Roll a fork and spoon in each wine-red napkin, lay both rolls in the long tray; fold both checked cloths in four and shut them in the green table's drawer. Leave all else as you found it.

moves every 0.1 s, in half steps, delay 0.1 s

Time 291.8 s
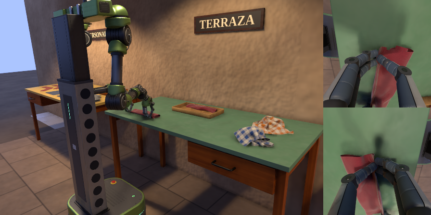C515 R478632680509599510429514431000t500492644i512503646m488503646e439577579 L434632722509599511564486575000t500507645i512495647m488496647e336575674

R489502486 L487502487
hold
L494500497
hold
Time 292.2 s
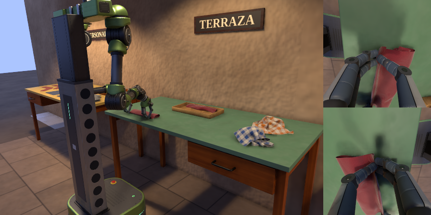C515 R476632678509599510429514431000t500492644i512503646m488503646e439576577 L432632720509599511564486575000t500507645i512495647m488496647e334574674

hold
Rt500513494i500492496m500491495 Lt500485492i500510494m500511494
Rt500494500i500511501m500511501 Lt500505499i500491500m500491500
Rt500475502i500531502m500527502 Lt500529501i500470501m500472501
Rt500468502i500537502m500539501 Lt500537501i500464500m500468500
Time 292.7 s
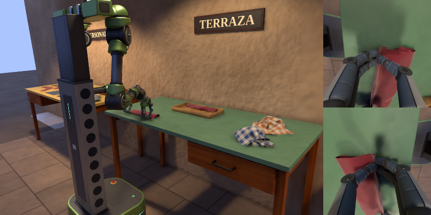C515 R476633678509599510429514431001t500489644i512508646m488507646e439576576 L432632720509599511564486575001t500509644i512491646m488492647e334574674

Rt500469500i500529500m500532499 Lt500531500i500471500m500474500
Rt500483499i500520498m500522498 Li500484499m500481499
Ri500515498m500514498 Li500493499m500489499
Ri500512499m500510499 Li500495499
